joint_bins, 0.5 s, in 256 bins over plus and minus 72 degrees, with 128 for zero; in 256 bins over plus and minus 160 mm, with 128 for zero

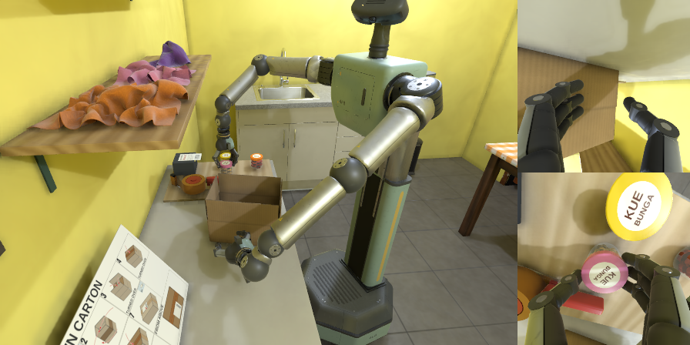R joints 95 56 -125 86 -59 4 -68, 526 -431 75, 1 0 -100, -99 -15 -1, 61, tips 0 -39 145, 23 34 146, 0 40 147, -23 33 146. L joints 64 18 -106 19 -19 74 -48, 683 134 76, 4 -91 -42, 100 4 0, 59, tips 0 39 145, 23 -38 147, 0 -38 147, -23 -38 147. Torso joints 831. Base. Camera 870 862 786, -33 -80 -50, -92 38 -1

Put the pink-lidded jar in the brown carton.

149 136 129 144 109 132 99 94 128 128 128 128 128 128 128 128 128 128 128 128 128 128 128 128 128 128 128 121 128 128 128 128 128 128 128 128 128 128 128 128 128 128 128 128
